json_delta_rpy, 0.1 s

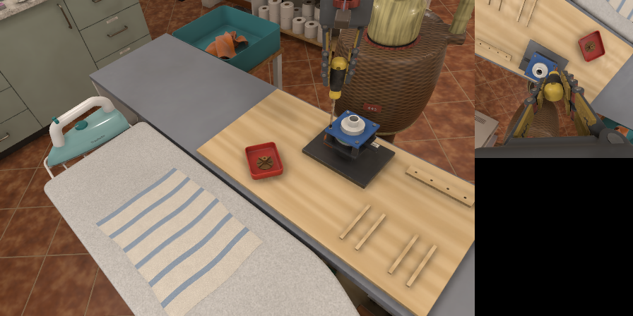R 551 -74 289, 0 0 -100, 17 -98 0, 31. Camera 1192 33 747, -56 -35 -75, -41 90 -12

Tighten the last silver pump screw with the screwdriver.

{"arm": {"position": {"x": -0.8, "y": -0.3, "z": 1.1}, "rotation": {"roll": 0.0, "pitch": 0.0, "yaw": 10.2}, "grip": 0.16}}
